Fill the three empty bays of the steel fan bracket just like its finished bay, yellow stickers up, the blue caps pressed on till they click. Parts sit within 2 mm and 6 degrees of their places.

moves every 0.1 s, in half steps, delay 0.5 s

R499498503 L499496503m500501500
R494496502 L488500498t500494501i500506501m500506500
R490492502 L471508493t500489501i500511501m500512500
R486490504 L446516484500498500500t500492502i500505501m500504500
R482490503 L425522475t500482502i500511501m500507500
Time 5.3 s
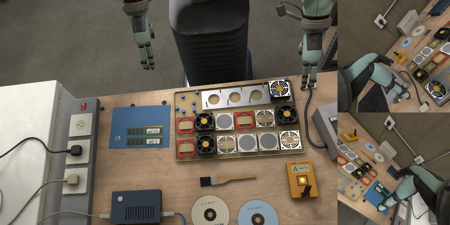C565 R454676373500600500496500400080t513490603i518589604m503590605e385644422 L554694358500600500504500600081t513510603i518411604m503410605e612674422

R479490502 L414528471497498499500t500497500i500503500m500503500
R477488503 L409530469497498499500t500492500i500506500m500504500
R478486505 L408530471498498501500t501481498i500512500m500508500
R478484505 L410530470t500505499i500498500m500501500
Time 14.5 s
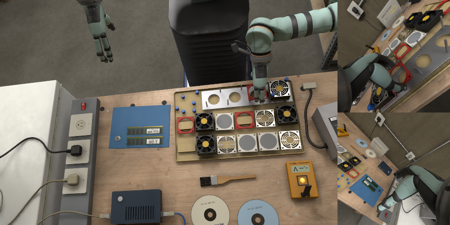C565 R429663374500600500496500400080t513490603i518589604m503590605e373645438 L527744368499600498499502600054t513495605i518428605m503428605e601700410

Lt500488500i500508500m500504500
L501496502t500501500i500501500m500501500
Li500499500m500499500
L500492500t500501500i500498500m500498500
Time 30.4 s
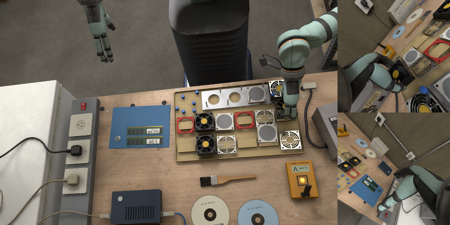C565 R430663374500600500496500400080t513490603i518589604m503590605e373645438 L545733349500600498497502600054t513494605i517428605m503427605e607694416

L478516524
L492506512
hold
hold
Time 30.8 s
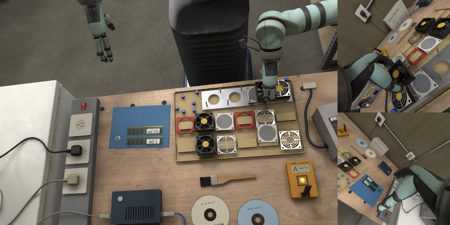C565 R429663374500600500496500400080t513490603i518589604m503590605e373645438 L531730363500600498499502600054t513494605i518428605m504427605e604691411

Lt502479498i500513499m500507499
L501498502
L501502502
L501504502501498502500i499513499
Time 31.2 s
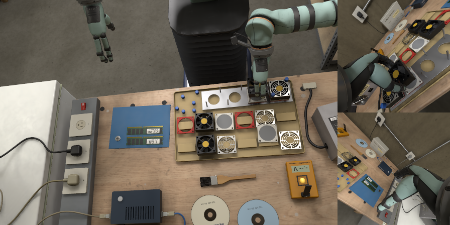C565 R429663374500600500496500400080t513490603i518589604m503590605e373645438 L527733368500600498499502600054t512494604i518428605m504427605e600693408

L499508503t502478497
L499514503
L501524502
L501532502
L501532502
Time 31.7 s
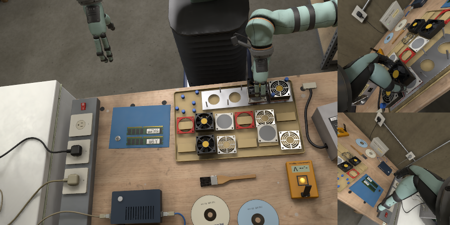C565 R429663374500600500496500400080t513490603i518589604m503590605e373645438 L527734368500600499498501600055t512495604i518428605m504427605e600694408

L501524502
L499510503t501480498
hold
Lt501481499i500512500
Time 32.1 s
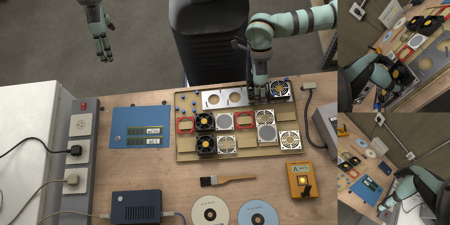C565 R429663374500600500496500400080t513490603i518589604m503590605e373645438 L527739368499600499498501600054t513494604i518427605m504427605e600696409

hold
Lt501490500i500506500m500503500
Lt500499500i499500500m500500501
Lt500501500i500499500m500499500
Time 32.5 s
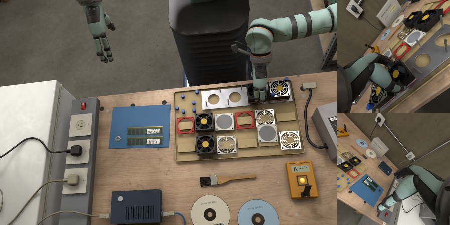C565 R429663374500600500496500400080t513490603i518589604m503590605e373645438 L527743368499600499498501600055t513494604i518427605m504427605e600700410

L501496502t500501500i500498500m500498500
L501482502t500502500i500498500
L502462499t500502500i500497500m500497500
L511454480t500504500i500497500m500497500
L528460447t500503500m500498500
L541474422499502498500t500501500
L548488408
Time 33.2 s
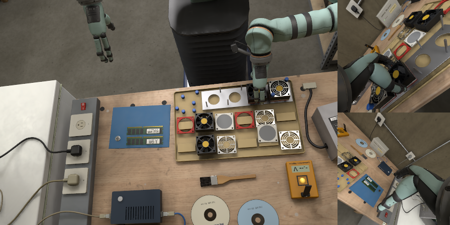C565 R429663374500600500496500400080t513490603i518589604m503590605e373645438 L527743368499600499498501600059t512497604i518425606m504425605e600700410

L551496405
L552498407498502501500
L549502410497502499500
L546514414
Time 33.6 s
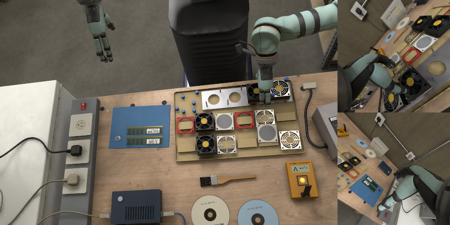C565 R429663374500600500496500400080t513490603i518589604m503590605e373645438 L531735360499600499498501600065t512500604i518422606m504422605e601695409

L536528435
L517542469
L504536494
L501516502
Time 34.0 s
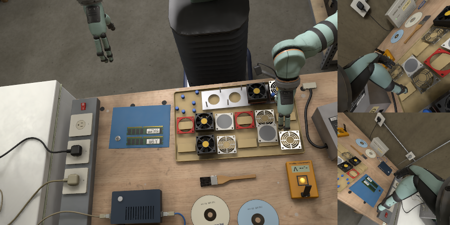C565 R429663374500600500496500400080t513490603i518589604m503590605e373645438 L542734338500600500500500600065t512500604i518422606m504422605e601695409

hold
hold
L499498503
hold
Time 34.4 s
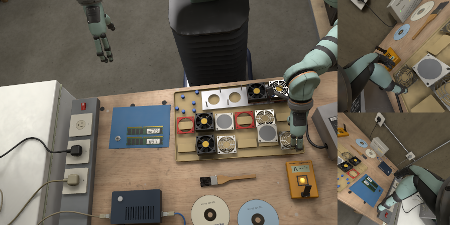C565 R429663374500600500496500400080t513490603i518589604m503590605e373645438 L549742327500600499500501600065t512500604i518422606m504422605e598699407

hold
L501508502
L501518502
L501522502
L500520500
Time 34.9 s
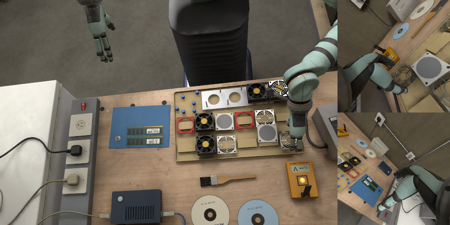C565 R429663374500600500496500400080t513490603i518589604m503590605e373645438 L549743327500600499500501600065t512500604i518422606m504422605e598700407

L500512500
L502504504
L501502508
L501502513
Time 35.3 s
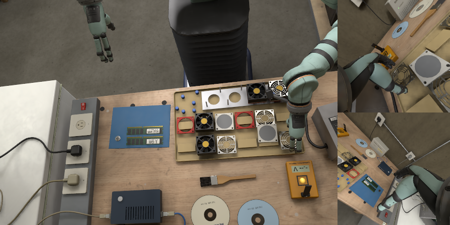C565 R429663374500600500496500400080t513490603i518589604m503590605e373645438 L549746327500600499500501600065t512500604i518422606m504422605e597702408

L499502509
L501502502
hold
L500498500
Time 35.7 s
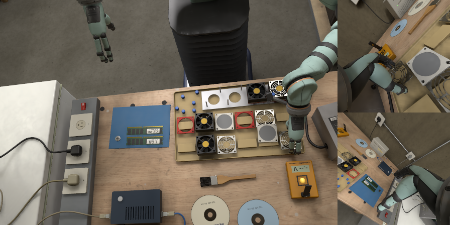C565 R429663374500600500496500400080t513490603i518589604m503590605e373645438 L549749326500600499500501600065t512500604i518422606m504422605e597703408

hold
hold
hold
hold
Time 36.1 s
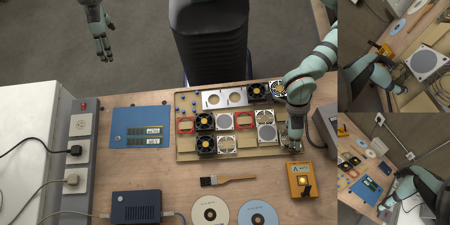C565 R429663374500600500496500400080t513490603i518589604m503590605e373645438 L549750327500600499500501600065t512500604i518422606m504422605e598704408

hold
L499496503
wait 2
L501496502
hold
Lt500497500i500502500m500503500
Lt500495500i500504500m500505500
Li500504500m500505500
Lt500495500i500504500m500505500
Lt501500500i500504500m499500500
Lt500497500i500501500m500501500
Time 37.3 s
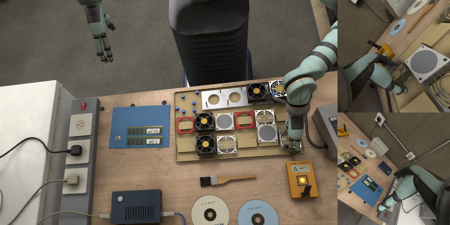C565 R429663374500600500496500400080t513490603i518589604m503590605e373645438 L549750327500600499500501600065t512500604i518422606m504422605e597704408

L499492503t500496500
L499476503t500495500
L499456507i500502500m500502500
L489438526
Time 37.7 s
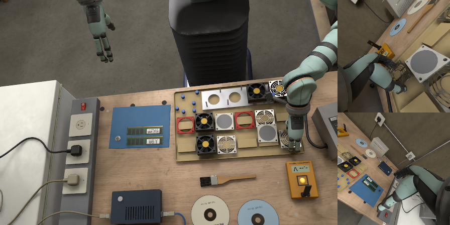C565 R429663374500600500496500400080t513490603i518589604m503590605e373645438 L549750327500600499500501600058t513496604i518426605m504426605e597704408

L474432548
L464450569
L456476588
L452492594
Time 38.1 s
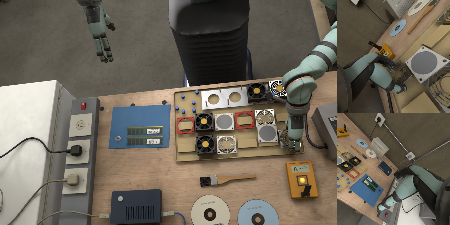C565 R429663374500600500496500400080t513490603i518589604m503590605e373645438 L548748327500600498500502600057t513496604i518426605m503426605e598703408

L452498594
L452500592503498501500
L454502588
L464508569
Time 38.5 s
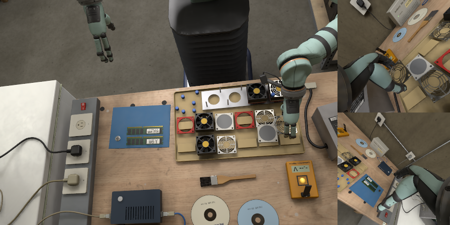C565 R429663374500600500496500400080t513490603i518589604m503590605e373645438 L544736337500600498500502600057t513496604i518426605m503426606e601697410

L476512547
L488508524
hold
L499498503
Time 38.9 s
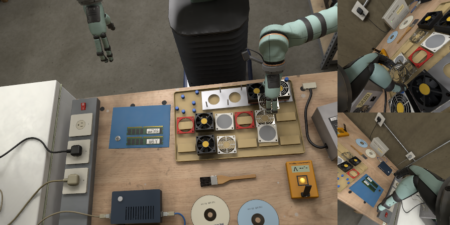C565 R429663374500600500496500400080t513490603i518589604m503590605e373645438 L533735357500600498499502600057t513496604i518426605m503426606e602696410

hold
hold
hold
L502500504497502499500
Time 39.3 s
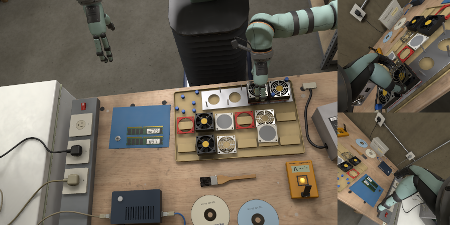C565 R429663374500600500496500400080t513490603i518589604m503590605e373645438 L527738367500600498499502600057t513496604i518426605m503426606e600698409

L502502504495504498500
L500506504
L499510503
L501512502
L501512502
L501506502
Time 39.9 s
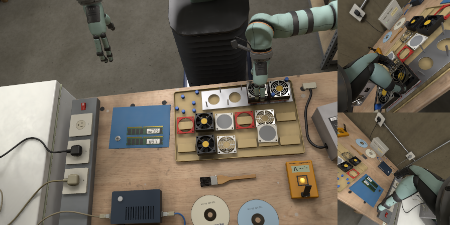C565 R429663374500600500496500400080t513490603i518589604m503590605e373645438 L527738368500600498499502600057t513496604i518426605m503426606e600698409

hold
L501498502499500498500
hold
hold
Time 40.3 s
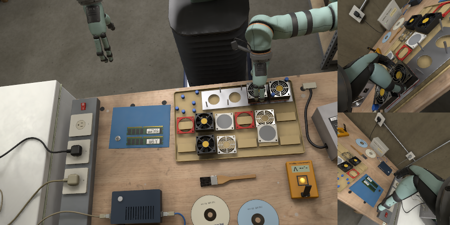C565 R429663374500600500496500400080t513490603i518589604m503590605e373645438 L527741368501600497501503600057t513496604i518426605m503426605e600700410

Lt499497500i500501500
L501496502t500499500m500501500
Lt500501500i500499500m500499500
L501492502t500501500m500498500
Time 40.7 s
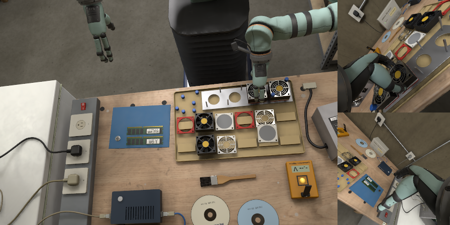C565 R429663374500600500496500400080t513490603i518589604m503590605e373645438 L527742368502600496501504600057t513496604i518426605m503426605e600700410

L498478501t500502500i500498500m500497500
L496462495t500503500i500497500m500497500
L486450476
L474448452501500502500
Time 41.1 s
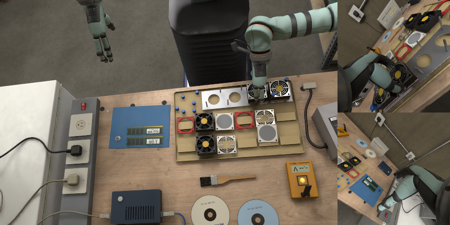C565 R429663374500600500496500400080t513490603i518589604m503590605e373645438 L527741368502600496501504600057t513496604i518426605m503426606e600700410

L462468436503500503500
L458494426
L464526435501498502500
L471550451t500499500
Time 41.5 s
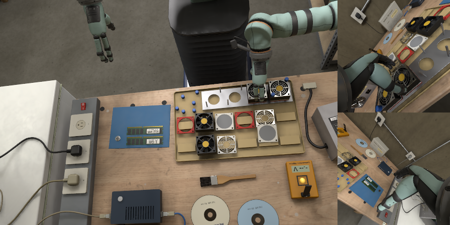C565 R429663374500600500496500400080t513490603i518589604m503590605e373645438 L527736366502600496501504600063t513499604i518423605m503423606e600698409

L485552474
L495540493
L501522502
hold
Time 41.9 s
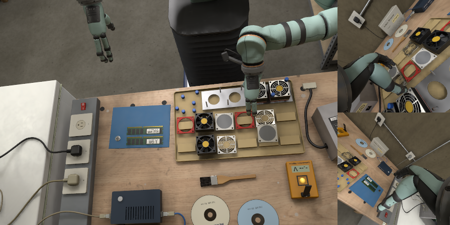C565 R429663374500600500496500400080t513490603i518589604m503590605e373645438 L518732351501600499500501600064t513500604i518422605m503423605e590696401

hold
hold
L501510502
L501522502502500499500
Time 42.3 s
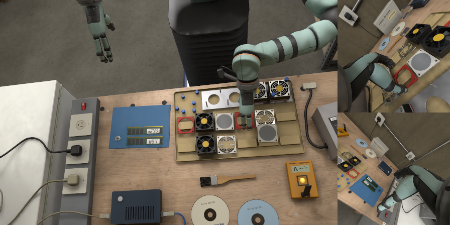C565 R429663374500600500496500400080t513490603i518589604m503590605e373645438 L515742346500600499499501600064t513499604i518422605m503423605e584703399

L500526500
L501524502
L502514504
hold
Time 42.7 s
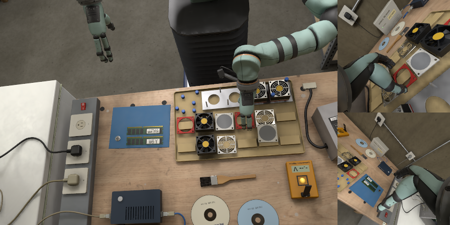C565 R429663374500600500496500400080t513490603i518589604m503590605e373645438 L515743346500600498500502600064t513499604i518422605m503423605e585704399

L501498502
hold
Lt500496500i500503500m500502500
Lt500494500i500505500m500505500
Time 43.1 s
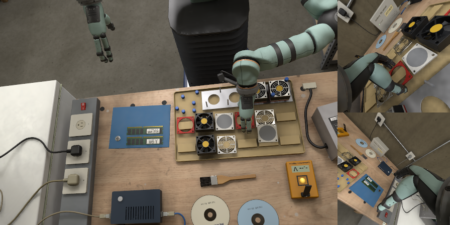C565 R429663374500600500496500400080t513490603i518589604m503590605e373645438 L515749346500600499500501600064t513499604i518422605m503423605e584707400

Lt500494500
Lt500499500i500505500m500505500
Lt500496500i500502500m500500499
Lt500495500
L501492502
L502476504
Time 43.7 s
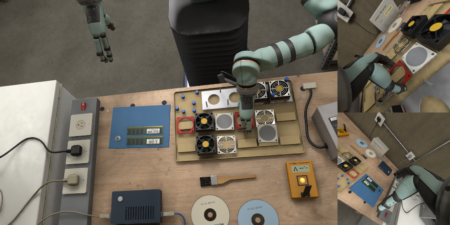C565 R429663374500600500496500400080t513490603i518589604m503590605e373645438 L515749346500600499500501600058t513496604i518425605m503425606e584707400

L499456509m500501500
L492438527
L487430551
L481452575
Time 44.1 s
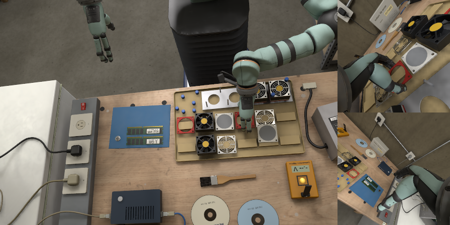C565 R429663374500600500496500400080t513490603i518589604m503590605e373645438 L515749346500600499500501600057t513495604i518426605m503425605e584707400

L478482587502498499500
L481502573
L486512549
L494508526
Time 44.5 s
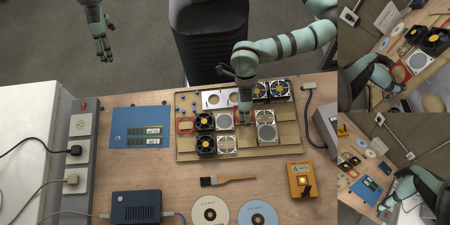C565 R429663374500600500496500400080t513490603i518589604m503590605e373645438 L514739350500600499500501600057t513495604i518425605m503425605e584703399

hold
L502498504
hold
Lt501494500i499504500m500502500
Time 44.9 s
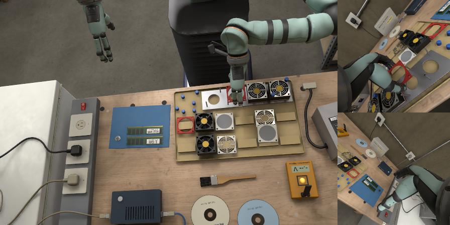C565 R429663374500600500496500400080t513490603i518589604m503590605e373645438 L510736366500600499499501600057t513495604i518425605m503425605e584699398

L502500504499500503500t501487500i499508500m500505500
L502504504498500505500t501479499i499513500m500507500
L501508502500500504500t501477498i500515500m500508500
L501512502t501477497i500516499m500509499
L501522502
L502534504
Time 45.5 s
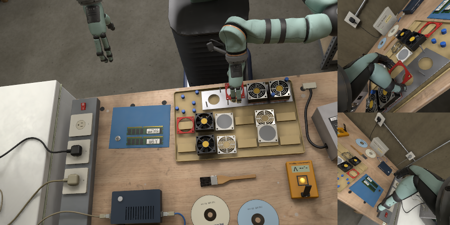C565 R429663374500600500496500400080t513490603i518589604m503590605e373645438 L509737368500600500499500600057t513495604i518425605m503425605e583699398

L501538502
L501536502
L501520502498500501500
L502504504
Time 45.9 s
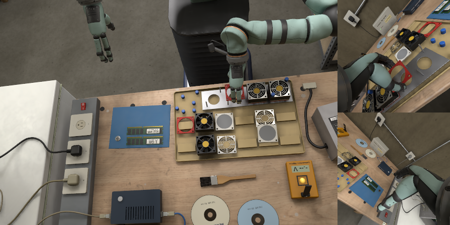C565 R429663374500600500496500400080t513490603i518589604m503590605e373645438 L509739368498600499499501600055t513493605i518426605m503426605e584701399

hold
hold
Lt501482498i500512499m500506500
Lt500494500i500504500m500502500
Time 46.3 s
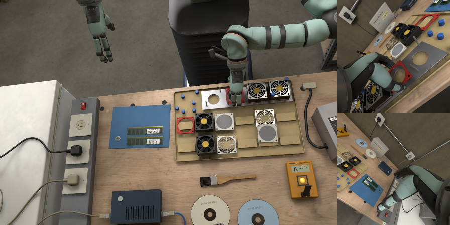C565 R429663374500600500496500400080t513490603i518589604m503590605e373645438 L509748368498600499499501600054t513493605i518427605m503426605e584707401

L501496502t500501500i500499500m500499500
L501492502t500501500i500499500m500499500
L501472502t500502500i500498500m500498500
L503452501500502500500t500502500i500498500m500498500
L509444490500508500500t500506500i500495500m500495500
L514448481500518500500t500505500m500496500
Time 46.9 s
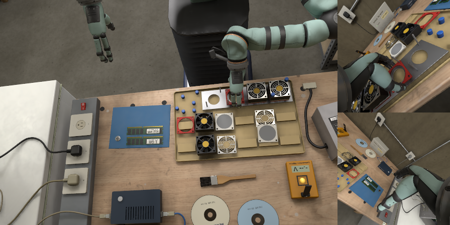C565 R429663374500600500496500400080t513490603i518589604m503590605e373645438 L509749368498600498499502600055t513494605i518426605m503426605e585708401

L517464478500526500500i500498500m500498500
L519482477500532500500
L519492477501536502500
L519494477501536502500
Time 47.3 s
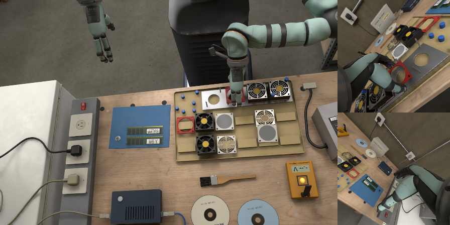C565 R429663374500600500496500400080t513490603i518589604m503590605e373645438 L509743368498600499499501600060t513497605i518424605m503424605e585704400

L519496477500536500500
L517498478500536500500
L517498478500536500500
L516496476498536501500t500499500
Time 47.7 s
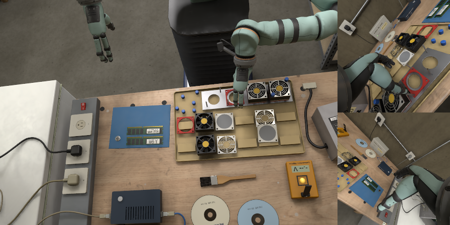C565 R429663374500600500496500400080t513490603i518589604m503590605e373645438 L513736363498600500518501598068t512502605i518420605m503420605e591700402

L517498478499536503500
L517498478501536502500
L519498477500536500500
L516496476500536500500
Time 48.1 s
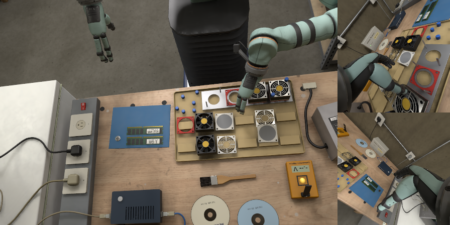C565 R429663374500600500496500400080t513490603i518589604m503590605e373645438 L516736357497600501545500589069t512502605i518421605m503420605e596701406

L516496476500536500500
L517496478498536501500
L517496478498536501500
L517498478500536500500
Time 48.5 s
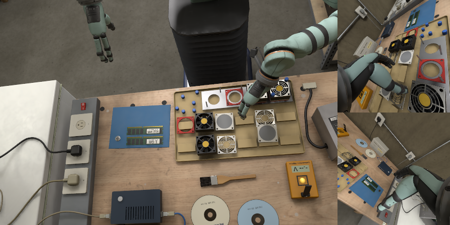C565 R429663374500600500496500400080t513490603i518589604m503590605e373645438 L520736352497600502568500574068t513501605i518421605m503420605e598701408

L517498478500536500500
L517498478499536498500
L516498476499534498500
L514500477500534500500
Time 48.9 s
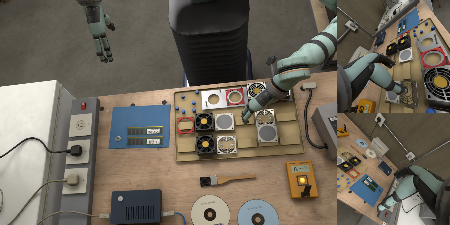C565 R429663374500600500496500400080t513490603i518589604m503590605e373645438 L524735346497600503585501552068t513501605i518421605m503420605e596702407

L515504479500536500500
L516512480500532500500
L513526484498518501500
L509536490497506499500
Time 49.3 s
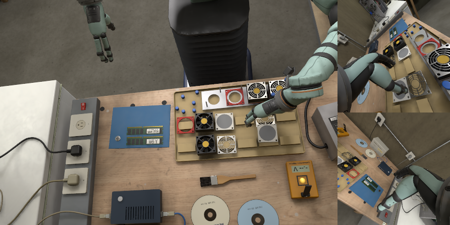C565 R429663374500600500496500400080t513490603i518589604m503590605e373645438 L527736340498600504597501526068t513501605i518421605m503420605e591702403

L507524495
hold
hold
hold
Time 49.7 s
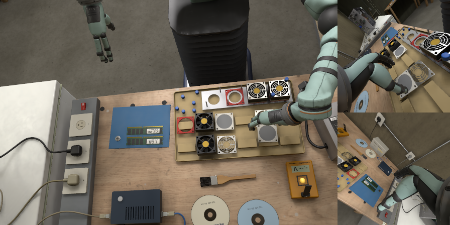C565 R429663374500600500496500400080t513490603i518589604m503590605e373645438 L531738335498600505600502500068t513501605i518421605m503420605e581701397

L499510503
L499520503
L499514503
L502506504
